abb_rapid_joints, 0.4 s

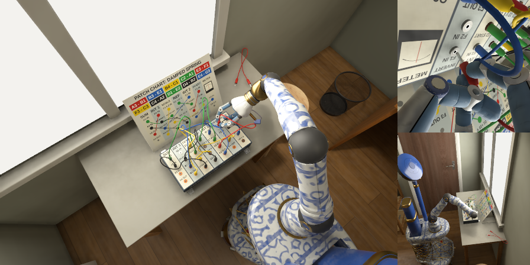R joints -6 31 -32 97 61 84 -130, 538 35 85, 10 72 -68, 8 68 73, 21, tips 0 28 102, 6 9 144, -14 8 146. Torso joints 329. Base. Camera 267 357 995, 30 -22 -93, -58 -82 1
MoveAbsJ [-5.9,31.2,-32.0,96.8,60.8,83.8,-130.2], vmax, fine, tool0;
g_MoveTo 20.8;
Set_thumb [0.0,28.1,102.1];
Set_index [5.5,8.9,143.6];
Set_middle [-14.5,8.2,146.4];
Set_torso [329.3];
Set_base [0.0,0.0,0.0];

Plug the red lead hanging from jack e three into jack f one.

MoveAbsJ [-5.9,31.2,-31.8,97.5,60.9,83.2,-130.7], vmax, fine, tool0;
g_MoveTo 22.3;
Set_thumb [0.0,28.5,101.8];
Set_index [-17.4,4.5,127.5];
Set_middle [9.7,5.5,134.3];
